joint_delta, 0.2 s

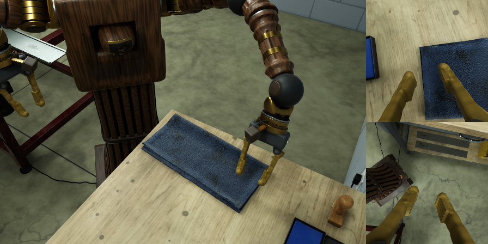R joints 138 56 61 117 -67 -75 15, 424 -228 1055, 20 18 -96, 64 -77 0, 31. L joints 119 22 23 53 -6 -50 -53, 682 268 967, 35 -37 -86, -70 -72 2, 40. Torso joints 339. Camera 1077 12 1596, -68 15 -72, 22 97 0

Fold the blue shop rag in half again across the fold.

R515535488504497477474500 L471504523460494459428500
